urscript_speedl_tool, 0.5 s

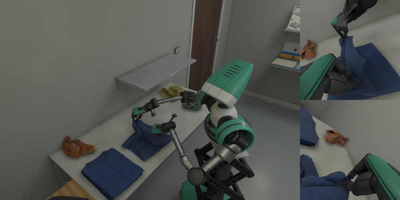R -140 1012 1321, -33 94 11, -94 -31 -17, 0, tips 17 38 125, 16 54 126, 6 45 63, -10 43 56, -22 42 51. L 47 1010 1162, 12 95 30, 84 7 -54, 0, tips 14 -39 125, 16 -54 126, 6 -45 63, -10 -43 56, -22 -42 51. Base. Camera 1170, -1 53 85, 100 2 0

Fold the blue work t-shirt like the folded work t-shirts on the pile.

speedl(in_tool([0.055, 0.033, 0.069, 0.47, -0.21, 0.15]), a=5) # right
rq_move(255) # right
set_thumb([0.000, 0.000, 0.000]) # right
set_index([0.000, 0.000, 0.000]) # right
set_middle([0.000, 0.000, 0.000]) # right
set_ring([0.000, 0.000, 0.000]) # right
set_little([0.000, 0.000, 0.000]) # right
speedl(in_tool([-0.087, -0.009, 0.040, -0.07, 0.15, 0.00]), a=5) # left
rq_move(254) # left
set_thumb([0.000, 0.000, 0.000]) # left
set_index([0.000, 0.000, 0.000]) # left
set_middle([0.000, 0.000, 0.000]) # left
set_ring([0.000, 0.000, 0.000]) # left
set_little([0.000, 0.000, 0.000]) # left
set_base([0.000, 0.000, 0.000])
